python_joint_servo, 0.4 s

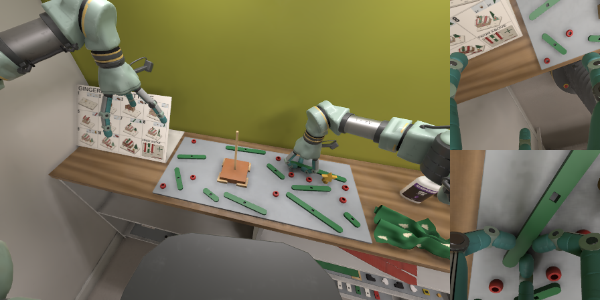R joints 84 34 -101 77 -118 89 38, 577 -228 8, 0 0 -100, -94 35 0, 21, tips 0 -21 131, 14 10 130, -14 10 130. L joints 106 50 -90 93 -124 128 -91, 506 310 253, 0 0 -100, 0 -100 0, 142, tips 0 82 147, 71 -41 147, -71 -41 147. Torso joints 254. Base. Camera 106 9 567, 69 7 -72, 11 -99 0
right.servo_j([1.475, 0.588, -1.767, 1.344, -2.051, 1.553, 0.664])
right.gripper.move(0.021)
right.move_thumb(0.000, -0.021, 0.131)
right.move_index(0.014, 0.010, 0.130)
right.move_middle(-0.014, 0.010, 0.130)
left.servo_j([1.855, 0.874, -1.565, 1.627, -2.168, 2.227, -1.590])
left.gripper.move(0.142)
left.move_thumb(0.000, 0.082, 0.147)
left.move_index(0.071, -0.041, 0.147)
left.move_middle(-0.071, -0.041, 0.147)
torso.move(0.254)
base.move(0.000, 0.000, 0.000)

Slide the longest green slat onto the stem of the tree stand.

right.servo_j([1.538, 0.593, -1.771, 1.358, -2.018, 1.611, 0.590])
right.gripper.move(0.005)
right.move_thumb(0.000, -0.014, 0.129)
right.move_index(0.010, 0.005, 0.127)
right.move_middle(-0.011, 0.006, 0.127)
